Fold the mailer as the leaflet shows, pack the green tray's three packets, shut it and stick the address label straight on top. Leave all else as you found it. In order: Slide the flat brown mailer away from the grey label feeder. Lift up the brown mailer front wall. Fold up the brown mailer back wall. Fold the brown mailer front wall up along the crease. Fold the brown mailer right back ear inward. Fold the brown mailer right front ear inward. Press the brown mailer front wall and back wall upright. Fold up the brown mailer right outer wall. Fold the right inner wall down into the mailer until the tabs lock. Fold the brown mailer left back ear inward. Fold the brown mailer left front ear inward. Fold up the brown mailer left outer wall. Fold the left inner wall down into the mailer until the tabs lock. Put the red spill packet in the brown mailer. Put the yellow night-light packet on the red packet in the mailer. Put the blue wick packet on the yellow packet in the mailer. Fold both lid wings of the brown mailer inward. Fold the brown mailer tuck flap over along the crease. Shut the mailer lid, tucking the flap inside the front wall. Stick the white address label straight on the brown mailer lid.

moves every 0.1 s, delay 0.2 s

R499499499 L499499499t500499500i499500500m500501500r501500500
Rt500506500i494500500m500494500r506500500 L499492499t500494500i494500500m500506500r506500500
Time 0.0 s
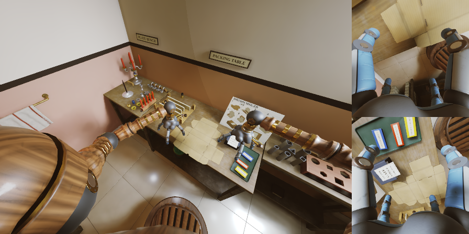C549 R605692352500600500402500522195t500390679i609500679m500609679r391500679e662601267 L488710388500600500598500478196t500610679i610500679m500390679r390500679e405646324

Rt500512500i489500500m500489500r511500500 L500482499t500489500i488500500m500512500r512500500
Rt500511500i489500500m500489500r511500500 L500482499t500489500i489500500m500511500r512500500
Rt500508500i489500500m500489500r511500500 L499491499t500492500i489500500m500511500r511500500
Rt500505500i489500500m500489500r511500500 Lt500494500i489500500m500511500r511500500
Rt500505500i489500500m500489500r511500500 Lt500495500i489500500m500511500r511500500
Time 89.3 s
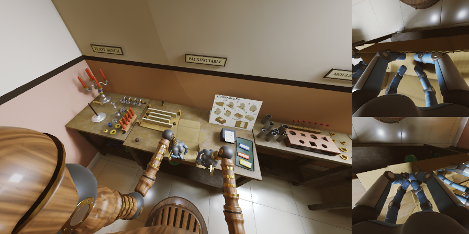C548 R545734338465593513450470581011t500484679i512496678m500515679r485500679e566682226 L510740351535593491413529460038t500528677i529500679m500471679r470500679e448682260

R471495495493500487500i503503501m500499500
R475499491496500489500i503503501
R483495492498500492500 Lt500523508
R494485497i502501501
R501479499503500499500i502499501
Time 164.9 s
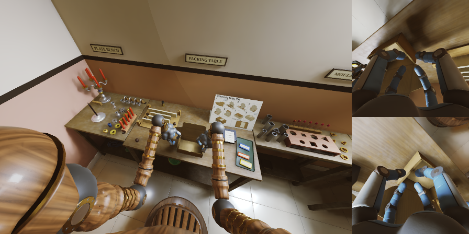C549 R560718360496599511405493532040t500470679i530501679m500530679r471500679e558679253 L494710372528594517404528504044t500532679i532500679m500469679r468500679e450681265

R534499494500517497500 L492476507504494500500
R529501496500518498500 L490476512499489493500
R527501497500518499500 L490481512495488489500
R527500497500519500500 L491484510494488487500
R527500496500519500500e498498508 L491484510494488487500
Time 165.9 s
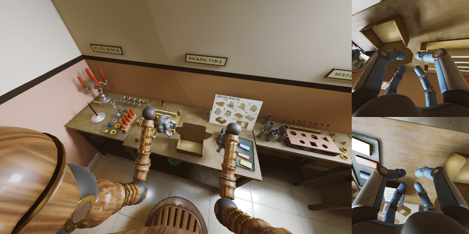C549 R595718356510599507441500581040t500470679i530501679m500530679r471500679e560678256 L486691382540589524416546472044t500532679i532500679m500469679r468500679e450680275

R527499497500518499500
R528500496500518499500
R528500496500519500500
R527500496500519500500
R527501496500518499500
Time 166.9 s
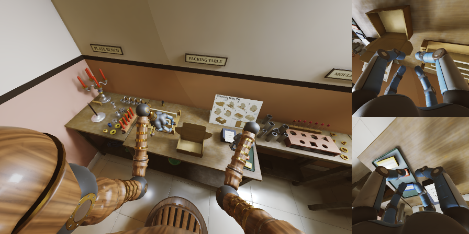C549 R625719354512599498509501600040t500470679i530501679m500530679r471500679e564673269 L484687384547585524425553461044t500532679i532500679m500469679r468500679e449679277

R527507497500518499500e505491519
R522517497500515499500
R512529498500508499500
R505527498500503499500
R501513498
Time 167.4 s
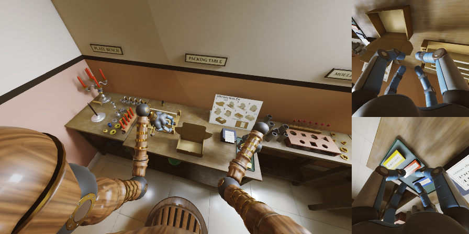C549 R639725353511599495540501592040t500470679i530501679m500530679r471500679e567670276 L484686384547585524425553461044t500532679i532500679m500469679r468500679e449679277

hold
hold
hold
hold
hold
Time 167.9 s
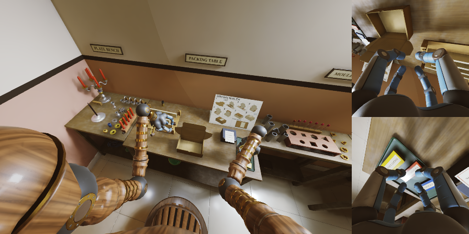C549 R640731353511599495541500591040t500470679i530501679m500530679r471500679e567670275 L484686384547585524425553461044t500532679i532500679m500469679r468500679e449679277

R500499500 L499499499
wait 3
Rt500495499i493499500m500505500
Ri484499492
Rt500497500i484500492
Ri485500491
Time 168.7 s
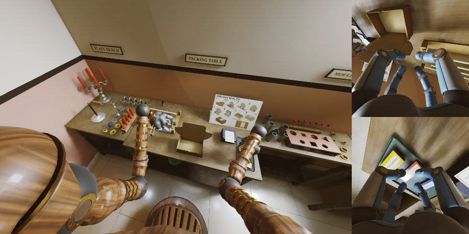C549 R640731353511599495541500591045t500467679i527500679m500532679r471500679e567670275 L483686384547585524425553461044t500532679i532500679m500469679r468500679e449679277

Ri486500490
Ri486500490
Ri487500489
Ri488500489
Ri488500488
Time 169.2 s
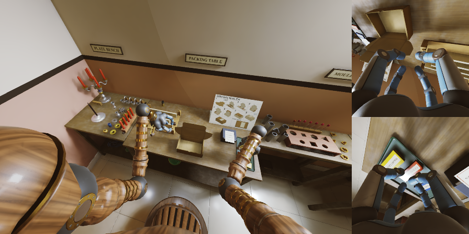C549 R640731353511599495541500591050t500466679i502500663m500535679r471500679e567670275 L483686384547585524425553461044t500532679i532500679m500469679r468500679e449679277

Ri489500488
Ri490500487
Ri490500487
Ri491500487r507500500
Ri492500486r512500496
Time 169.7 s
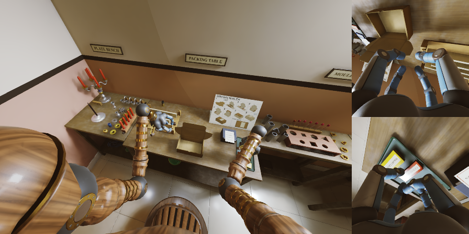C549 R640731353511599495541500591050t500466679i485500644m500535679r471500679e567670275 L483686384547585524425553461044t500532679i532500679m500469679r468500679e449679277

Ri493500486r516500492
Ri495500488r515500492
Ri497500491r515500491
Ri499500493r514500490
Ri500500494r514500490
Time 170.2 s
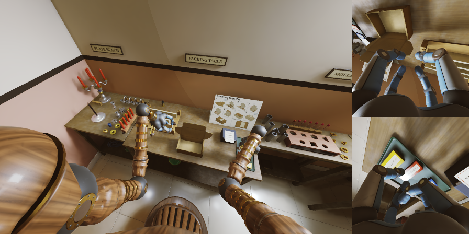C549 R640731353511599495541500591049t500466679i473500623m500535679r489500671e567670275 L483686384547585524425553461044t500532679i532500679m500469679r468500679e449679277

Ri501500495r513500489
Ri501500495r512500488
Rr512500488
Rr511500488
Rr509500490
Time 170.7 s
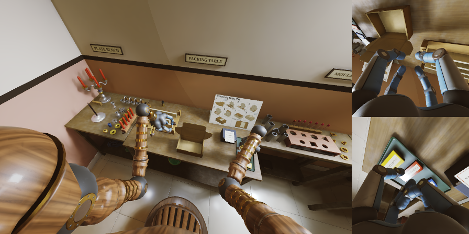C549 R640731353511599495541500591049t500466679i474500614m500535679r510500654e567670275 L483686384547585524425553461044t500532679i532500679m500469679r468500679e449679277

hold
R500502499t500501499
R500514499t500502498
R501525500t500502498
R501525500t500502498
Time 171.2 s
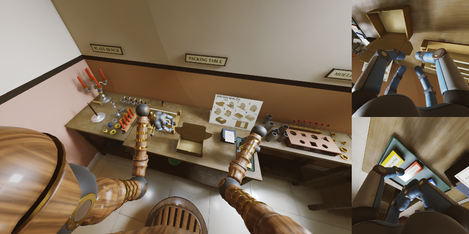C549 R640732353511599495541500591049t500466678i475500613m500535679r516500647e567670275 L483686384547585524425553461044t500532679i532500679m500469679r468500679e449679277

R500518499t500503498
R499509499t500503498
Rt500503498
Rm500501501
Rt500500499m500502501
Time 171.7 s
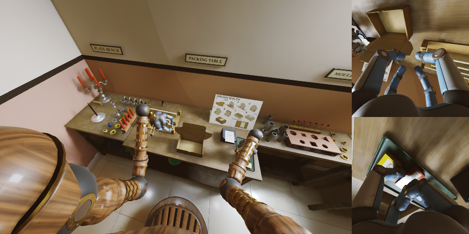C549 R640742353511599495541500591044t500471675i475500613m500534678r516500647e568670275 L483686384547585524425553461044t500532679i532500679m500469679r468500679e449679277

Rt500504502m500499501 L500499499
Rt500504503m501496501
Rt500505502
Rt500508499
Rt500509498
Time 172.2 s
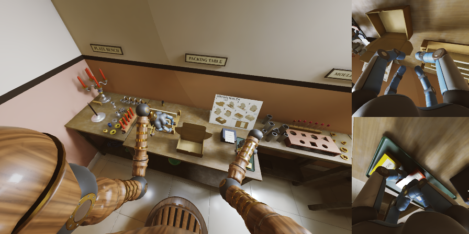C549 R640741353511599495541500591036t500476677i475500613m500532679r516500647e568670275 L484686384547585524425553461044t500532679i532500679m500469679r468500679e449679277

Rt500513494
Rt500513493
Rt500510495
Rt500503498
R500502499t500495501
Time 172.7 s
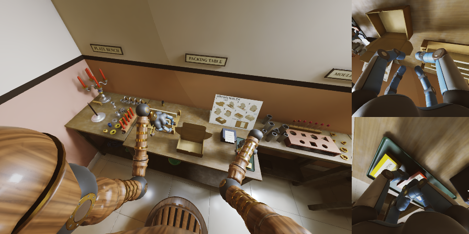C549 R640741353512599495541500591031t500484675i475500613m500534680r516500647e568671275 L484686384547585524425553461044t500532679i532500679m500469679r468500679e450679277

Rt500493502
Rt500493501
Rt500493501
Rt500498500
Rt500505498
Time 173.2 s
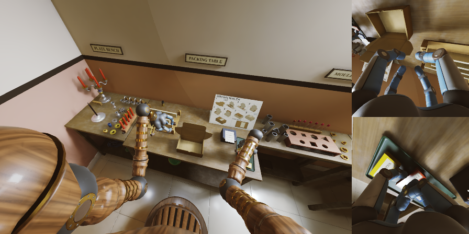C549 R640741353512599495541500591038t500474677i475500613m500531679r516500647e568671274 L484686384547585524425553461044t500532679i532500679m500469679r468500679e449679277

Rt500508497
hold
Rt500503498
Rt500502499
R500495498
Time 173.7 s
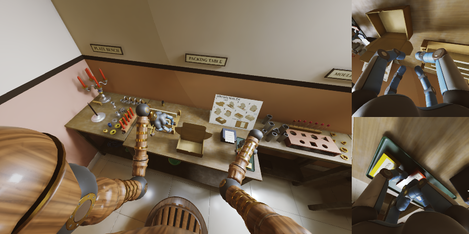C549 R640741353512599495541500591033t500478675i475500613m500531679r516500647e568671274 L484686384547585524425553461044t500532679i532500679m500469679r468500679e449679277

R500485498
R500471499m500497499
R499460500
R499465500m500496499
R499483499
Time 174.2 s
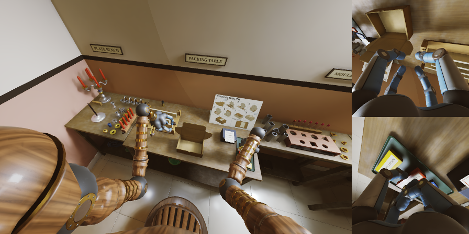C549 R640730353511599495541500591034t500478675i475500613m501532680r516500647e567670275 L483686384547585524425553461044t500532679i532500679m500469679r468500679e449679277

R500496499
hold
hold
R493483500500497500500e495498504
R485469501500493500500
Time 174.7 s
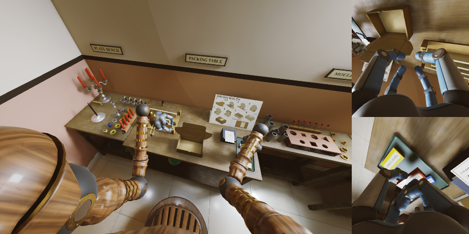C549 R640726353511599495541500591034t500478675i475500613m501532680r516500647e567670276 L483686384547585524425553461044t500532679i532500679m500469679r468500679e449679277

R474475503500488500500
R465490504500484500500
R462498505500482500500
R462500505500482501500
R462500505500482501500
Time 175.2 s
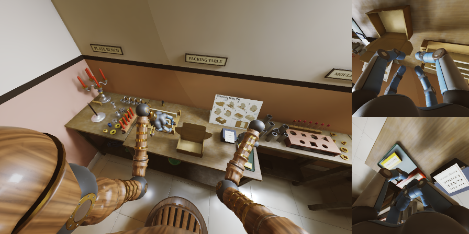C549 R626717355513599498518500598034t500478675i475500613m501532680r516500647e563672271 L484686384547585524425553461044t500532679i532500679m500469679r468500679e450679277

R463500506500482500500
R462500505499482501500
R463499505500483501500
R463500505500483501500
R463500505500482500500
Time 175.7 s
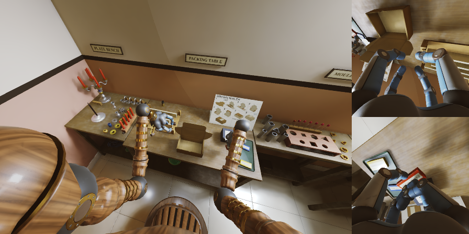C549 R605717358512599502484500599034t500478675i475500613m501532680r516500647e560675263 L484686384547585524425553461044t500532679i532500679m500469679r468500679e450679277

R463499505500482500500
R463500505500482501500
R463500505500482501500
R463499505500482501500
R463499505500482501500e491499500
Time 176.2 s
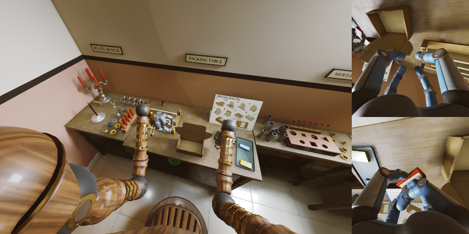C549 R584717361511599506451500587034t500478675i475500613m501531680r516500647e557677259 L484686384547585524425553461044t500532679i532500679m500469679r468500679e450679277

R464500505500483500500
R463500505500483500500
R464499505500483501500
R463499506500482501500
R463499506500482501500
